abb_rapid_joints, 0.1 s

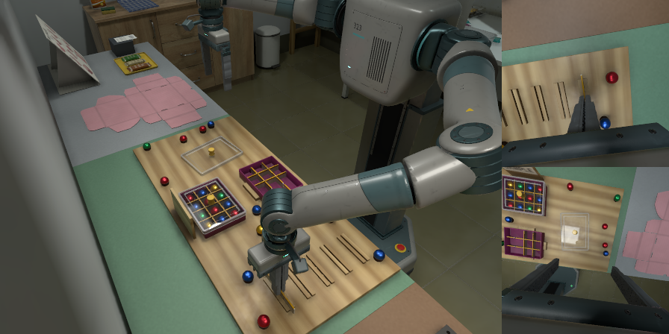R joints 97 57 -81 121 -79 101 -115, 500 -295 266, 0 0 -100, 0 -100 0, 128. L joints 92 41 -112 79 -84 70 -54, 691 336 42, -1 1 -100, 100 -1 -1, 2. Torso joints 686. Base. Camera 965 698 791, -39 -66 -64, -85 53 -3
T_ROB_R: MoveAbsJ [97.0,56.9,-80.8,120.9,-79.0,100.8,-114.6], vmax, fine, tool0;
T_ROB_R: g_MoveTo 128.0;
T_ROB_L: MoveAbsJ [91.7,40.8,-112.4,78.6,-84.5,69.8,-53.8], vmax, fine, tool0;
T_ROB_L: g_MoveTo 2.0;
Set_torso [685.8];
Set_base [0.0,0.0,0.0];

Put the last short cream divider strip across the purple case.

T_ROB_R: MoveAbsJ [97.0,56.9,-80.8,121.0,-79.0,100.8,-114.6], vmax, fine, tool0;
T_ROB_L: MoveAbsJ [94.5,41.8,-111.6,81.8,-84.2,72.1,-54.9], vmax, fine, tool0;
T_ROB_L: g_MoveTo 0.0;
Set_base [0.2,0.0,0.0];
